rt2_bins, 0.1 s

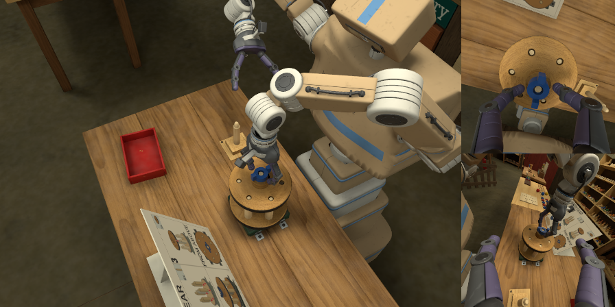R 336 -85 331, 21 90 -38, 95 -9 31, 126, tips 0 -74 146, 0 74 147. L 423 89 202, 0 0 -100, 34 -94 0, 47, tips 0 33 145, 0 -31 146. Base. Camera 719 543 1044, -25 -53 -81, -89 45 -2

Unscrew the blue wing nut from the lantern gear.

0 128 128 128 128 128 128 0 128 128 128 128 128 128 128 128 128 128 128 91 138 128 128 128 128 128 128 128 128 128
